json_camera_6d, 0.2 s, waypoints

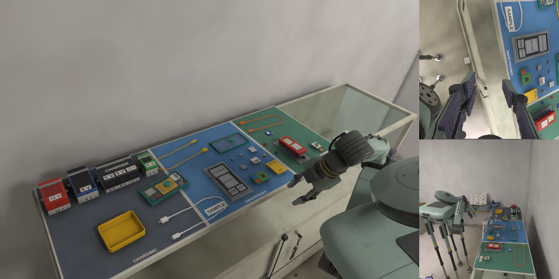R 267 160 907, -34 57 75, -31 -82 48, 45. Base. Camera 833, 7 -79 -61
{"arm": {"position": [0.267, 0.160, 0.907], "rotation": [-0.887, 0.068, -0.457, -0.309, -0.822, 0.478], "gripper": 0.045}, "base": [0.000, 0.000, 0.000]}

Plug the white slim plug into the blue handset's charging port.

{"arm": {"position": [0.265, 0.161, 0.906], "rotation": [-0.888, 0.070, -0.453, -0.312, -0.818, 0.484], "gripper": 0.045}, "base": [0.005, 0.013, 0.014]}
